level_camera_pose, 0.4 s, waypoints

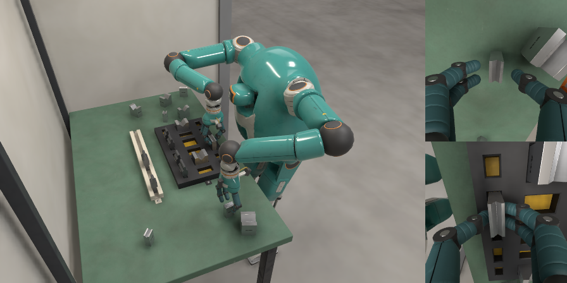R -7 859 1095, -3 100 -2, -93 -4 -37, 13, tips 0 -15 144, 12 16 146, -12 16 146. L 51 863 739, 1 100 -1, 49 -1 -87, 43, tips 0 30 145, 12 -29 147, -12 -30 147. Base. Camera 926, 0 62 78, 100 1 0
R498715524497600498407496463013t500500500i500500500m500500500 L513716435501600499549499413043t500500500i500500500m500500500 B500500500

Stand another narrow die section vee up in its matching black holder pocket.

R498718524497600498407496463000t500530483i500475489m500475488 L513719435501600500549499413024t500488498i500510499m500511499
